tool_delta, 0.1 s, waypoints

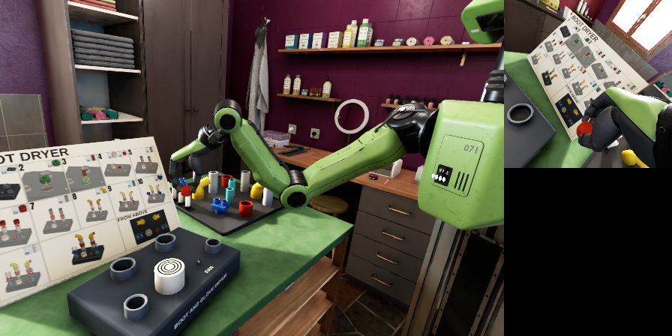R -155 275 677, 1 100 2, -97 1 23, 21, tips 16 28 124, 24 64 125, 6 64 125, -10 43 56. Base. Camera 431, 2 30 96, 100 -7 0

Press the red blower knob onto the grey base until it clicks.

R562461507500501475486t503530489i498485495m499485493r500500500 B500500500
